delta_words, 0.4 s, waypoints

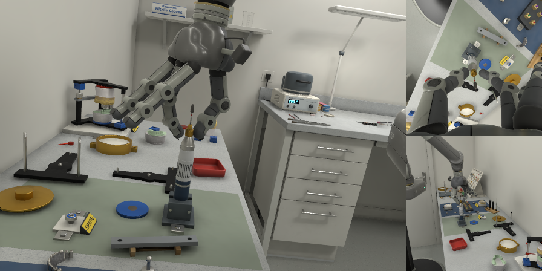R -5 140 567, -6 100 -4, -82 -8 -56, 21, tips 0 -23 176, 30 124 158, 0 21 178, -30 122 160. Camera 1181, 4 26 96, 99 -13 0

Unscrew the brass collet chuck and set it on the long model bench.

R away 1 cw 47 open 1t500500500i500500500m500499500r500503498
